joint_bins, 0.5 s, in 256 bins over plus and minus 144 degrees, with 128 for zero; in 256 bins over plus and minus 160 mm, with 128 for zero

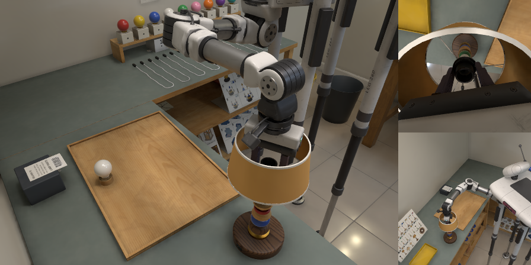R joints -31 104 -89 89 -76 91 68, 368 539 265, 0 1 -100, 79 -61 -1, 49. Torso joints 666. Base. Camera 580 1016 762, -10 -78 -61, -99 14 -3

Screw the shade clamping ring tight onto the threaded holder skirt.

128 130 126 128 130 126 155 95 128 128 128 128
